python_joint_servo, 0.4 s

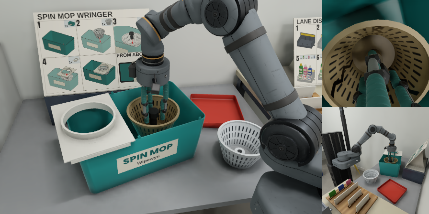R joints -51 14 36 86 -19 68 -21, 487 370 153, 0 -1 -100, 64 -77 0, 47. Torso joints 673. Camera -190 466 691, 79 -14 -59, -16 -99 2
arm.servo_j([-0.898, 0.251, 0.627, 1.502, -0.332, 1.193, -0.369])
arm.gripper.move(0.047)
torso.move(0.673)

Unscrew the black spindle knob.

arm.servo_j([-1.020, 0.417, 0.652, 1.454, -0.343, 1.226, 0.521])
torso.move(0.672)
